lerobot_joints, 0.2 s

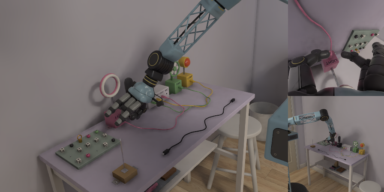R joints 44 74 42 90 -16 19 -110, 831 -62 57, 33 47 -82, -16 88 45, 30, tips 0 -29 157, 30 113 166, 0 24 160, -30 112 167. Torso joints 638. Camera 45 647 625, 63 -66 -40, -75 -66 -9
{"j1.pos": 44.5, "j2.pos": 74.4, "j3.pos": 42.2, "j4.pos": 90.3, "j5.pos": -16.4, "j6.pos": 18.8, "j7.pos": -110.5, "grip.pos": 20, "thumb_x.pos": 0.0, "thumb_y.pos": -29.3, "thumb_z.pos": 157.3, "index_x.pos": 30.3, "index_y.pos": 112.7, "index_z.pos": 166.2, "middle_x.pos": 0.0, "middle_y.pos": 24.4, "middle_z.pos": 159.6, "ring_x.pos": -30.3, "ring_y.pos": 112.0, "ring_z.pos": 166.5, "t1.pos": 638.1}

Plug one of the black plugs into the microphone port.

{"j1.pos": 47.4, "j2.pos": 73.0, "j3.pos": 44.0, "j4.pos": 95.0, "j5.pos": -21.6, "j6.pos": 21.2, "j7.pos": -117.7, "grip.pos": 15, "thumb_x.pos": 0.0, "thumb_y.pos": -23.6, "thumb_z.pos": 157.8, "index_x.pos": 30.3, "index_y.pos": 124.4, "index_z.pos": 157.0, "middle_x.pos": 0.0, "middle_y.pos": 22.4, "middle_z.pos": 160.1, "ring_x.pos": -30.3, "ring_y.pos": 124.3, "ring_z.pos": 157.3, "t1.pos": 637.9}
